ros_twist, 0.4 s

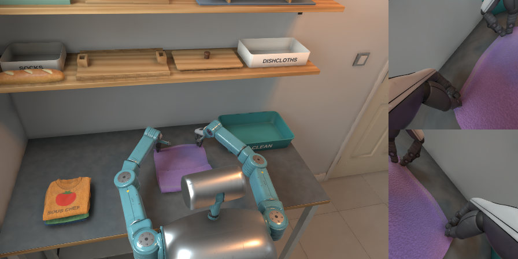R 796 -115 818, 1 0 -100, 97 25 1, 0, tips 14 38 126, 22 50 125, 3 52 127. L 792 119 818, 0 -1 -100, -97 24 0, 4, tips 15 -37 126, 21 -54 127, 4 -58 126. Base. Camera -370 258 1950, 74 -21 -64, -22 -97 7

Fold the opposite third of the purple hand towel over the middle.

right_twist: {linear: {x: -0.001, y: 0.001, z: 0.002}, angular: {x: 0.00, y: 0.00, z: 0.00}}
right_gripper: {position: 0.000}
right_thumb: {thumb_x: 0.012, thumb_y: 0.080, thumb_z: -0.049}
right_index: {index_x: -0.009, index_y: -0.062, index_z: -0.035}
right_middle: {middle_x: 0.004, middle_y: -0.022, middle_z: -0.018}
left_twist: {linear: {x: 0.000, y: 0.000, z: 0.002}, angular: {x: 0.00, y: 0.00, z: 0.00}}
left_gripper: {position: 0.000}
left_thumb: {thumb_x: 0.011, thumb_y: -0.079, thumb_z: -0.045}
left_index: {index_x: -0.005, index_y: 0.046, index_z: -0.027}
left_middle: {middle_x: 0.002, middle_y: 0.033, middle_z: -0.014}
cmd_vel: {linear: {x: 0.000, y: 0.000}, angular: {z: 0.000}}
